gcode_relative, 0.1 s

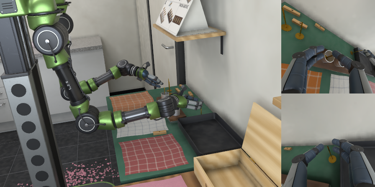R 697 -140 101, 92 25 -30, 22 -97 -15, 21, tips 0 -19 145, 12 18 147, -12 18 147. L 573 156 114, 80 -22 -57, 11 -86 49, 20, tips 0 19 145, 12 -18 147, -12 -18 146. Base. Camera 260 -1405 695, 12 92 -37, 98 -16 -10

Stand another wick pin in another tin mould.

T1 G91 G1 X-0.6 Y0.6 Z-1.4 A2.0 B3.2 C-1.3 S21.2
T2 G91 G1 X5.1 Y13.1 Z-2.2 A0.1 B1.1 C0.2 S20.4
